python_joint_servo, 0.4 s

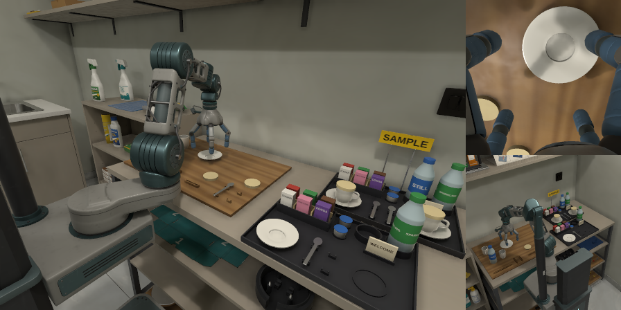R joints 25 -45 17 97 0 66 64, 574 61 953, 0 0 -100, 72 -69 0, 123, tips 0 -71 157, 71 0 158, 0 71 158, -71 0 158. Torso joints 548. Base. Camera -165 -596 1319, 75 54 -39, 59 -80 3
arm.servo_j([0.430, -0.777, 0.295, 1.702, 0.003, 1.149, 1.109])
arm.gripper.move(0.123)
arm.move_thumb(0.000, -0.071, 0.157)
arm.move_index(0.071, 0.000, 0.158)
arm.move_middle(0.000, 0.071, 0.158)
arm.move_ring(-0.071, 0.000, 0.158)
torso.move(0.548)
base.move(0.000, 0.000, 0.000)

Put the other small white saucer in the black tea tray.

arm.servo_j([0.374, -0.739, 0.413, 1.628, 0.005, 1.095, 1.124])
arm.move_thumb(0.000, -0.072, 0.157)
arm.move_index(0.072, 0.000, 0.158)
